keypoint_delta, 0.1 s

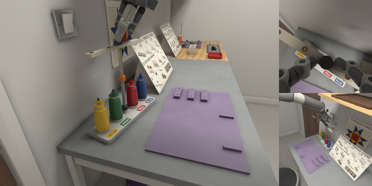R -72 76 610, -51 86 2, 1 -2 100, 34, tips 0 -29 176, 30 124 157, 0 28 178, -30 122 159. Base. Camera 404, -2 44 90, 100 4 0

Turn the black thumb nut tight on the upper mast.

R498500522517499467488500454t500500500m500500500r500503497 B500500500
